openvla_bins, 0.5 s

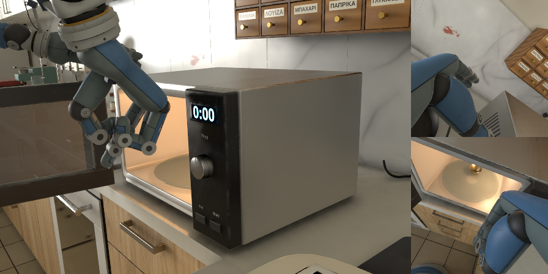R -174 37 708, -31 92 24, 81 13 57, 0, tips 37 70 129, 32 77 198, 11 70 120, -18 64 107. L -277 -242 1215, 81 43 -41, -52 19 -83, 154, tips 26 17 196, 37 -167 199, 7 -168 200, -22 -169 194. Camera 315, -5 -97 -23

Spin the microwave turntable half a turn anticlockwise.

129 143 163 126 120 101 0 128 128 128 128 128 128 128 128 128 128 128 128 128 128 128 128 128 128 255 128 128 128 128 128 128 128 128 128 128 128 128
